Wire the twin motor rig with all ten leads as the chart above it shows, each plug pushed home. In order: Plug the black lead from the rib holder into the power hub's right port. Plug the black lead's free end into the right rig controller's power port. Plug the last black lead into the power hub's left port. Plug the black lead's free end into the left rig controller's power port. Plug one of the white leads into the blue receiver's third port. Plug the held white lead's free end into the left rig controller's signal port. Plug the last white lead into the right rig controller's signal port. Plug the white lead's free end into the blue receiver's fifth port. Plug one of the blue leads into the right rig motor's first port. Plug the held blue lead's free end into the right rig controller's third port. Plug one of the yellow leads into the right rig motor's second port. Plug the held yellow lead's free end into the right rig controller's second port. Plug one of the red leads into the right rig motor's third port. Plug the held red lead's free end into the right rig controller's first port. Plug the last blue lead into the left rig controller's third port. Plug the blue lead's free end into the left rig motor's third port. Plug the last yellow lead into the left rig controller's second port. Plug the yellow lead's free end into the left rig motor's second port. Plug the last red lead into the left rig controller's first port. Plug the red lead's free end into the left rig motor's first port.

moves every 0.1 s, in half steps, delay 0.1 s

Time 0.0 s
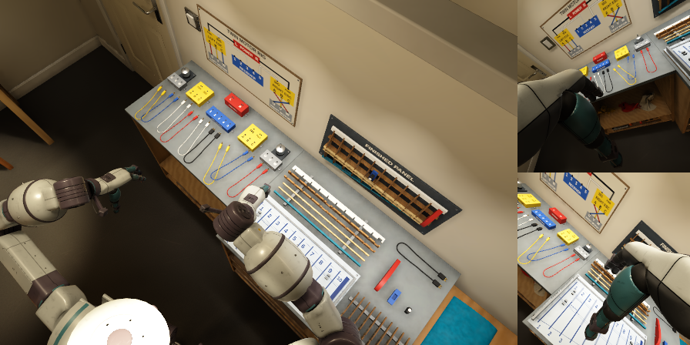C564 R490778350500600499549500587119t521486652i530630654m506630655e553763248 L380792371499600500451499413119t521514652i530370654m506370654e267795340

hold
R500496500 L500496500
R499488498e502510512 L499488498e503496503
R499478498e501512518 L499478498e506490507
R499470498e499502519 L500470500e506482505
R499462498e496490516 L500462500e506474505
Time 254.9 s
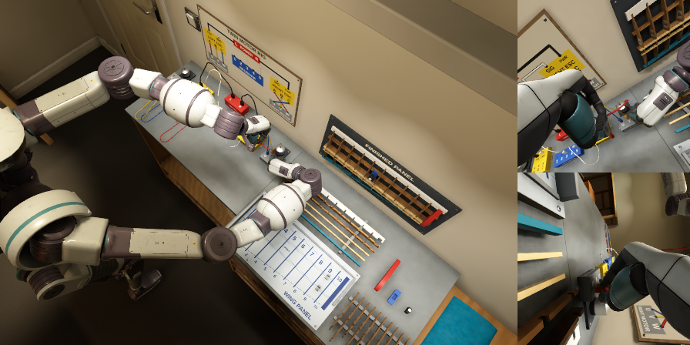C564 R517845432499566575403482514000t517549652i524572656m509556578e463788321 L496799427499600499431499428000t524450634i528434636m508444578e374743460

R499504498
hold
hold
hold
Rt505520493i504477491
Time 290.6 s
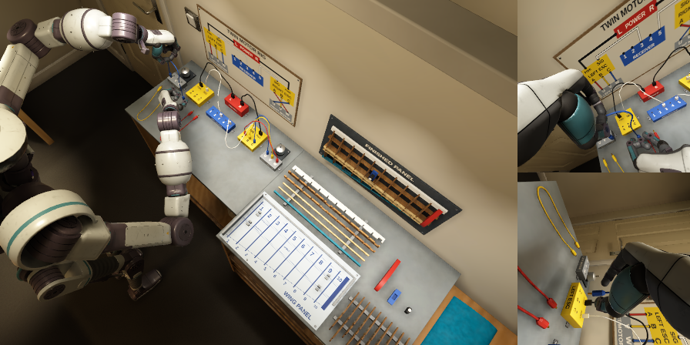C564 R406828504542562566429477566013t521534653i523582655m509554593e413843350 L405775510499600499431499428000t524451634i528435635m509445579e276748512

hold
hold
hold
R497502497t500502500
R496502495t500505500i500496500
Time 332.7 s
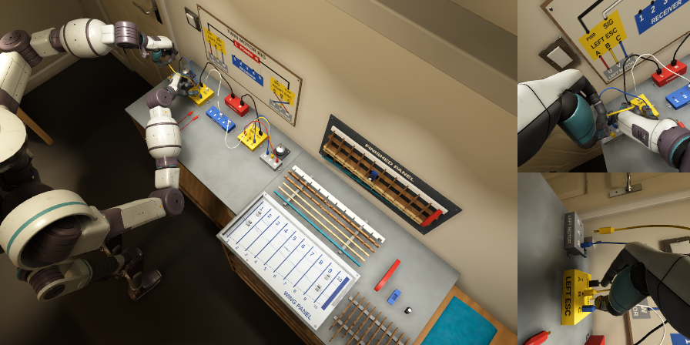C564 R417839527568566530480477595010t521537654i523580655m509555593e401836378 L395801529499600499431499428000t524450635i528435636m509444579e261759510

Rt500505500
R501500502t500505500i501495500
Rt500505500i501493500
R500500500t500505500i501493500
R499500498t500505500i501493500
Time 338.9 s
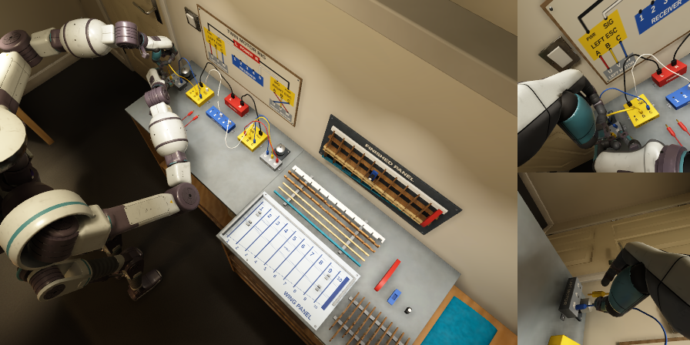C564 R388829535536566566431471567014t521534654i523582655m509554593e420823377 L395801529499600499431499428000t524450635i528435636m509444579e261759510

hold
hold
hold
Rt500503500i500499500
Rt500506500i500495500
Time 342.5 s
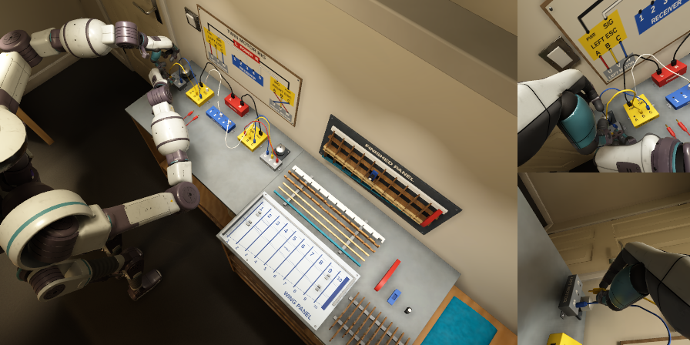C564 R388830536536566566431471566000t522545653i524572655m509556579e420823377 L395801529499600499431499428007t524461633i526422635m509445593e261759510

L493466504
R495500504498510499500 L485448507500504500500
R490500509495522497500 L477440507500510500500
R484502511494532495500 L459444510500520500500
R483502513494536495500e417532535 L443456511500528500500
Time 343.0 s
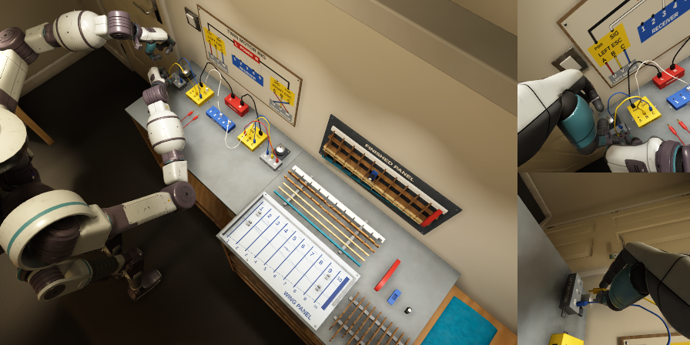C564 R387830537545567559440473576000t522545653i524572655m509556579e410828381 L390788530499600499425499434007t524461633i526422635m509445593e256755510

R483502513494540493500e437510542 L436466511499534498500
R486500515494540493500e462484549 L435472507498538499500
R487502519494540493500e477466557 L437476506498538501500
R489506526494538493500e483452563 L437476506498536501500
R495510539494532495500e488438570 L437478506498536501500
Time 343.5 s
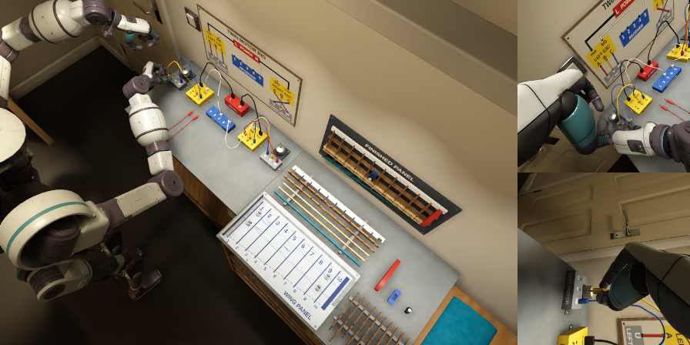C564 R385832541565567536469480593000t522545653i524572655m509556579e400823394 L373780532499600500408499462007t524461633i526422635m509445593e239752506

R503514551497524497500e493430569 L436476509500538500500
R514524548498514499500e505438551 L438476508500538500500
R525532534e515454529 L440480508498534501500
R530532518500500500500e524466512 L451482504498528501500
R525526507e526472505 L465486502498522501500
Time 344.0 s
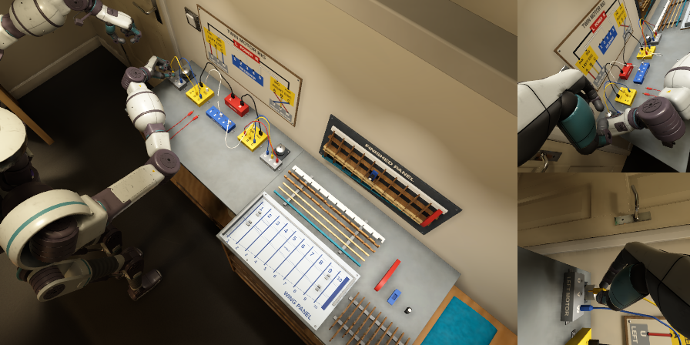C564 R389838551570566526480483596000t522545653i524572655m509556579e402809406 L356774534500600500400500493007t524461633i526422635m509445593e227750501

R515516502e519484501 L482492501498512501500
hold
R498502501
hold
hold
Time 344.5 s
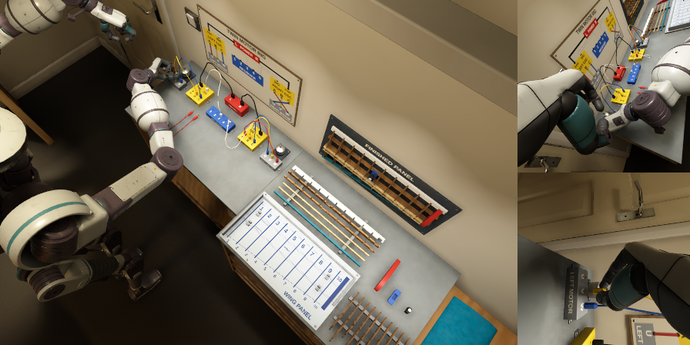C564 R391840551570566527480482596000t522545653i524572655m509556579e404807406 L354773534499600499400499498007t524461633i526422635m509445593e226749501

L500500500
hold
R498502501e502494501
R498504501e507488504
R498506501e510484505
R499508498e509486503
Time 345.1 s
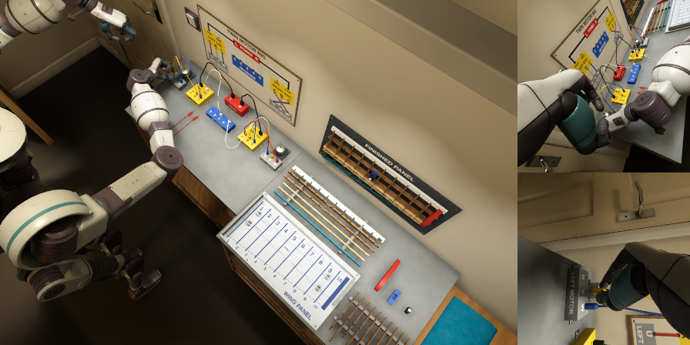C564 R390841551570566527480482596000t522545653i524572655m509556579e405805407 L354773534499600499400499498007t524461633i526422635m509445593e226749501

R500508500e509486503 L500500500
R499512498e509488503
R501512498e506494500
hold
hold
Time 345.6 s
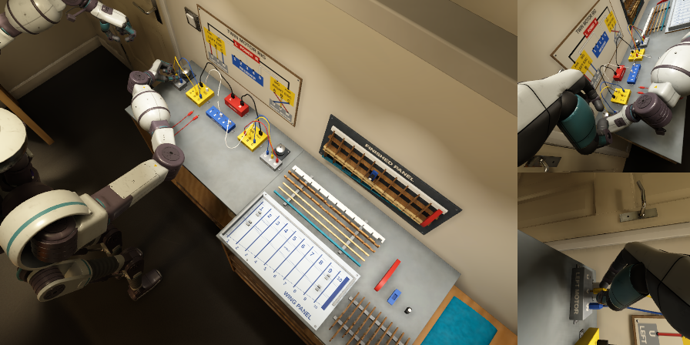C564 R390843551570566527480482596000t521546653i524573655m509556579e407803407 L354773534499600499400499498007t524461633i526422635m509445593e226749501

hold
Re505494503
R502504499t503519493i503480492m500499502e507486504
R502506499t505532486i506467485e510482505
Rt506539481i508461479e510482505
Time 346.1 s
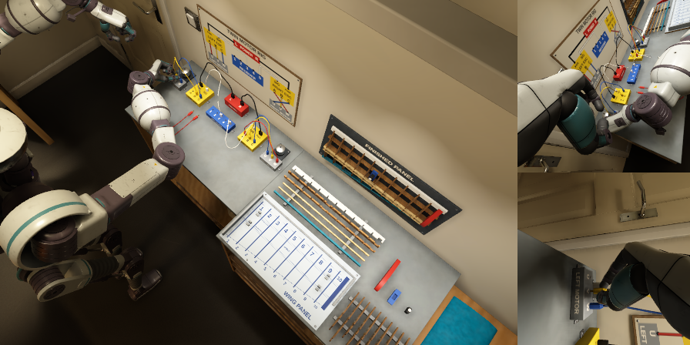C564 R390843551570566527480482596000t521547653i524572655m509555580e408800408 L354773534499600499400499498007t524461633i526422635m509445593e226749501

R502506499m500500499e509484503
R502506499i508461479e507484504
R503512497e507486502
R505518494e509490502
R505518496e504496499
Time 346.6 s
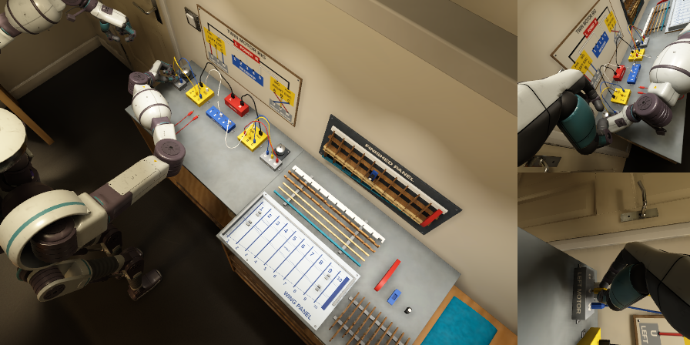C564 R390844550570566527479482596000t521548652i524572655m509555579e410796409 L354773534499600499400499498007t524461633i526422635m509445593e226749501

R505522494e501504498
R505524494
R505526494
R507522496
hold
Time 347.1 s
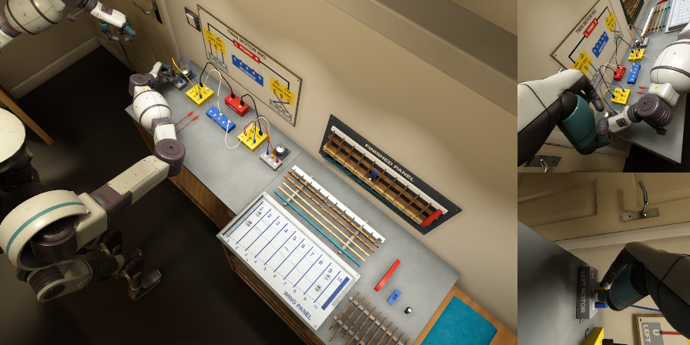C564 R390846550570566528479481596000t519549652i524574655m509555579e411796409 L354773534499600499400499498007t524461633i526422635m509445593e226749501

R505516496
R504516501
R503508503
R503502503
R503500503
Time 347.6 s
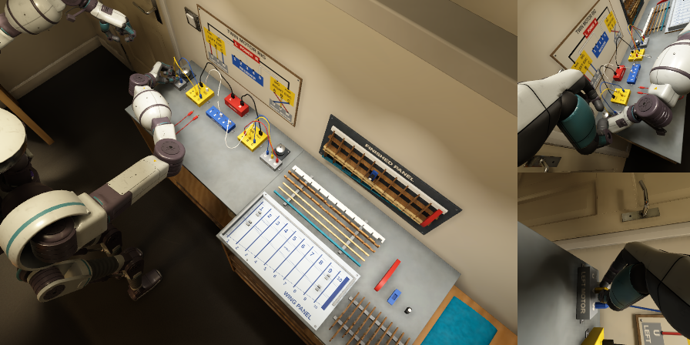C564 R390846550570566527480482596000t519549652i524573655m509555579e410796409 L354773534499600499400499498007t524461633i526422635m509445593e226749501

hold
hold
Rt505529487i506469486
Rt501510497i501489497
Rt500499500i501500500
Ri500501500
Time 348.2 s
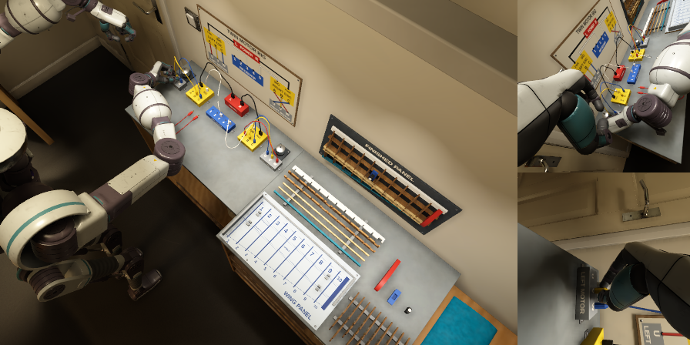C564 R390846551570566527480482596000t519547653i524574655m509555579e410796409 L354773534499600499400499498007t524461633i526422635m509445593e226749501

hold
Rt501500500i500501500
R500502500t501498500i500502500
Rt501491500i499507499m500500502
Rt501486500i498510499m500497505
Rt502485501i499506500m500499509
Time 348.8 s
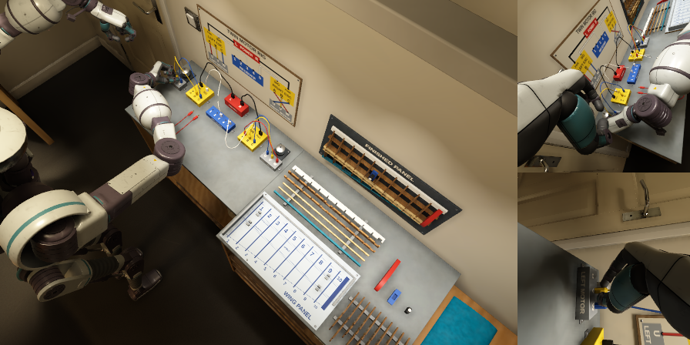C564 R390846551570566527480482596006t521541652i523581654m509555581e410796410 L354773534499600499400499498007t524461633i526422635m509445593e226749501

Rt501486501i500501500
Rt499489501m500500504
R502498499t499497500m500500503
R489490497t500501500i500499500m500500503
R473478493t500505500
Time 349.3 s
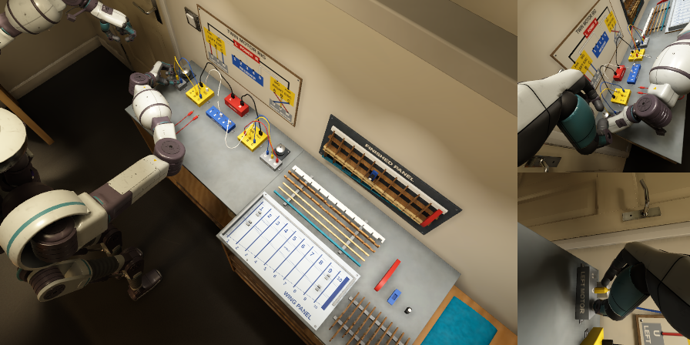C564 R390845550570566527480482596019t522529653i523582654m509554590e410796409 L354773534499600499400499498007t524461633i526422635m509445593e226749501

R462464478t500505500m499500503
R459452460m499501502e522490491
R472448435e543490477
R487448414500498500500e559494459
R506452402498496501500e573494443
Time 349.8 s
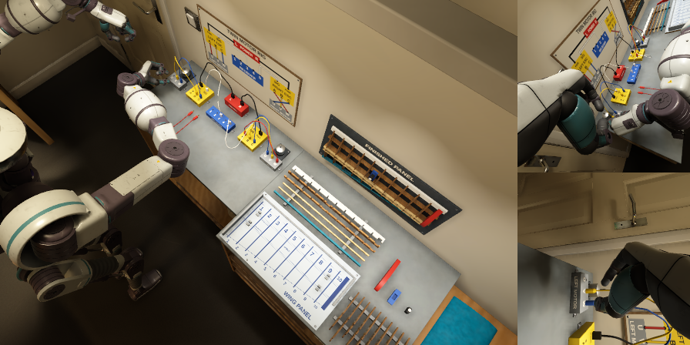C564 R382833537570566528479482596014t522534653i523582655m508555592e418795404 L354773535500600499400499498007t524461633i526422635m509445593e226749501

R520454400498492499500e581490434
R535462400498486499500e589486421
R545468401498482499500e594480409 L501502498501502502500
R554470402498482501500e591474400 L507514488501506502500
R557472404498480501500e587470393 L515530473500512500500
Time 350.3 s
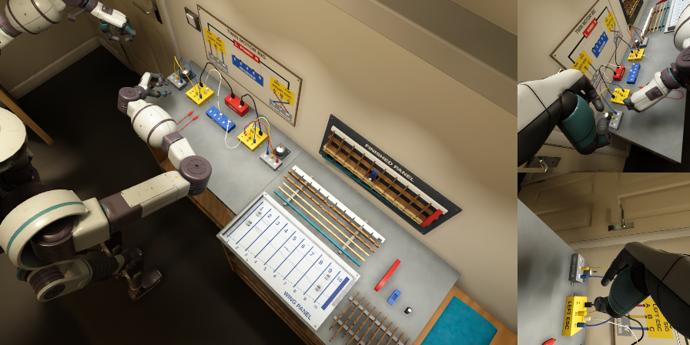C564 R391823511566566537465483592014t522534653i523582655m508555592e442790382 L355774533499600499400499500007t524461633i526422635m509445593e227750501

R559472405498480499500e583466387 L523546458500518500500
R559472405498480499500e575462381 L528558446500522500500
R559472405498478501500e569456375 L534570438500526500500
R559470405498478501500e562448371 L538574430500530500500
R559474403496478501500e552446367 L540582425498532501500
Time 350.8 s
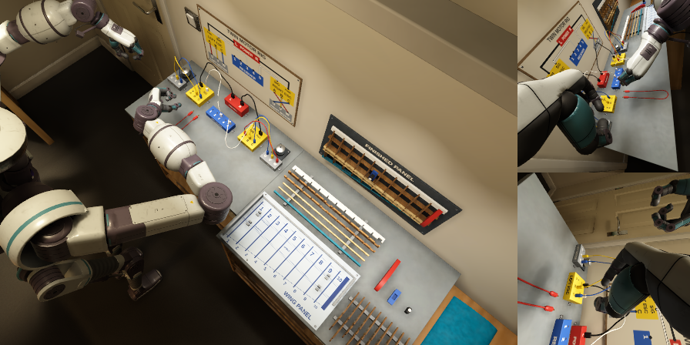C564 R406815486558566549448484584014t522534653i523582655m508555592e462780350 L362791519499600500402499521007t524461633i526422635m509445593e230755502

R559472405498478501500e543440366 L540578425498532501500
R559472405498480501500e534436362 L538582426500530500500e538530509
R556472408498480501500e524434365 L538582426500530500500e543530510
R551472418498482501500e514434381 L538576426500532500500
R542482431498484501500 L538582426498532501500
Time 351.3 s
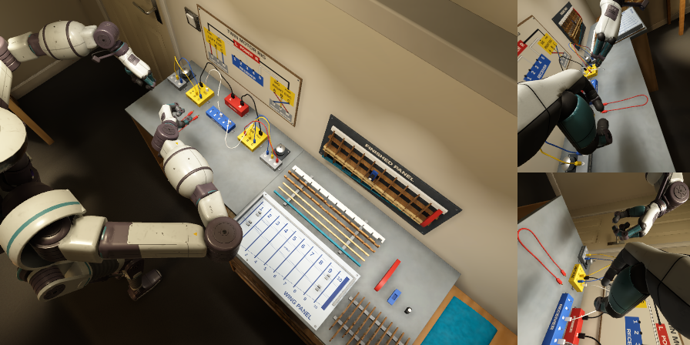C564 R420808462548566558433485573014t522534653i523582655m508555592e470764315 L373812498499600500413499549007t524461633i526422635m509445593e241764505

R535482448498486501500 L539580428500532500500
R528488460498490501500 L537582428500530500500
R516494478 L536584433500528500500
L532590440500526500500e554542499
R500500500 L523590460500518500500e541538496
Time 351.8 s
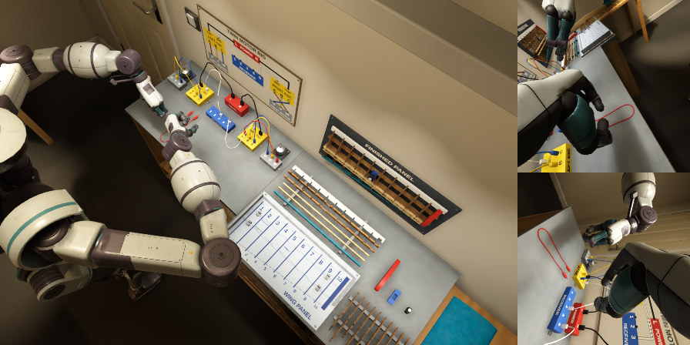C564 R425805454544566561428485568014t522534653i523582655m508555592e470757302 L383835479498600500429499571007t524461633i526422635m509445593e256776506

L513584480500508500500e523534493
L502568493
L500544500
L500524500
hold
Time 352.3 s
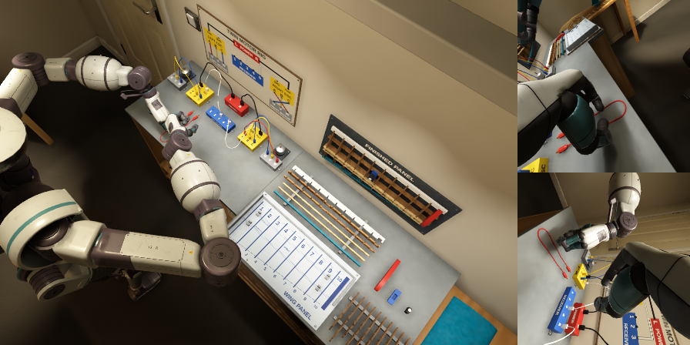C564 R425805454544566561428485568014t522534653i523582655m508555592e470756302 L384850476498600500432499573007t524461633i526422635m509445593e259783504

L500498500500502500500
hold
L500500500500500500500
L500504500
L498516501
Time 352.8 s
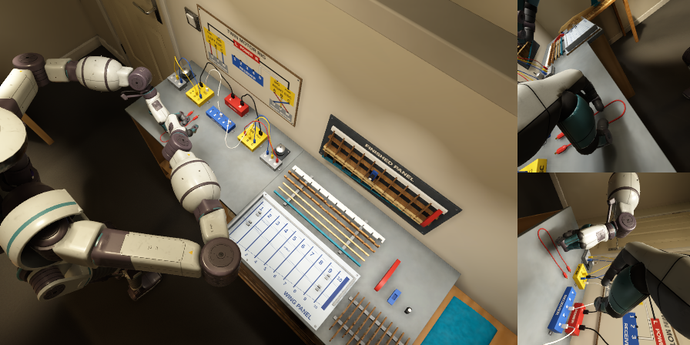C564 R425805454544566561428485568014t522534653i523582655m508555592e470756302 L384850476498600500432499574007t524461633i526422635m509445593e259783504

L499528502499500498500
L499540502
L499542502501498498500
L498534501
L498524501
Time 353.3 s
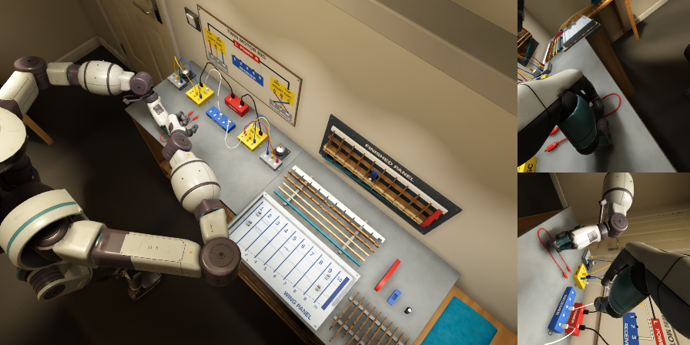C564 R425805454544566561428485568014t522534653i523582655m508555592e470757302 L384860477500600500432500573007t524461633i526422635m509445593e259787503

L500512500
hold
hold
Lt500498500i499500501
Lt500495500i500503501
hold
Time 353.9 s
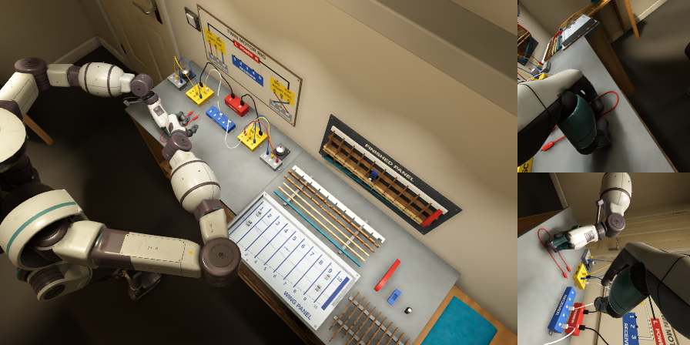C564 R425805454544566561428485568014t522534653i523582655m508555592e470757302 L384860477500600500432500573005t524460633i527423634m509445593e259787503

Li500503501
Lt500497500i500503501
Li500503501
Lt500497500i500503501
Lt500497500i500503501
